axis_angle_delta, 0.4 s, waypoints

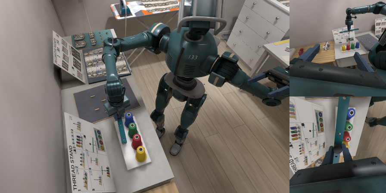R 549 -66 335, 0 -1 -100, -96 27 -1, 26. L 172 386 550, 78 -54 -33, -63 -68 -38, 110. Base. Camera 830 314 1080, -48 -38 -79, -63 77 1

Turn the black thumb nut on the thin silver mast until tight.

right position: 0.0 0.0 0.0; rotation: 0.00 0.00 1.00 41.2; gripper: 3.8
left position: 0.0 0.0 -0.1
base: 0.0 0.0 0.0
